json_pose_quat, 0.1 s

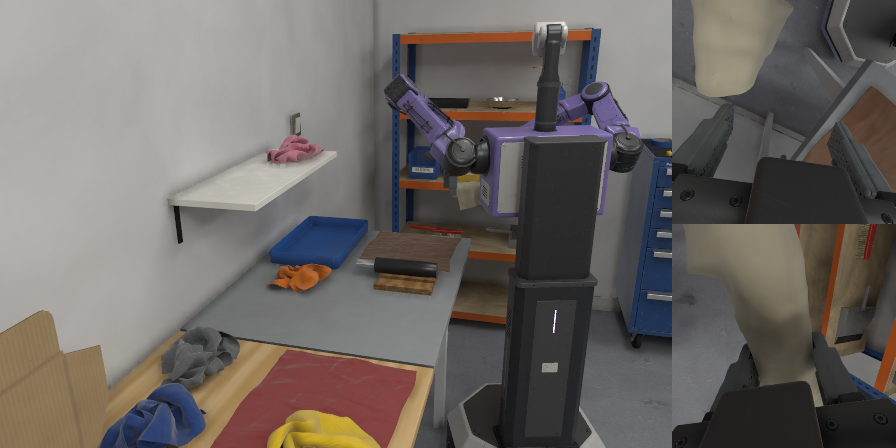R 485 23 134, 50 1 -86, 86 0 50, 52. L 430 206 152, 0 0 -100, -100 -1 0, 94. Base. Camera -1671 593 732, 95 2 -32, 1 -100 -3
{"right": {"position": [0.485, 0.023, 0.134], "rotation": [0.182, 0.682, 0.683, 0.186], "gripper": 0.052}, "left": {"position": [0.430, 0.206, 0.152], "rotation": [0.001, -0.711, 0.703, 0.001], "gripper": 0.094}, "base": [0.000, 0.000, 0.000]}

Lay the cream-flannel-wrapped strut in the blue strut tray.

{"right": {"position": [0.484, 0.023, 0.137], "rotation": [0.183, 0.682, 0.683, 0.187], "gripper": 0.043}, "left": {"position": [0.429, 0.206, 0.152]}, "base": [0.000, 0.000, 0.008]}
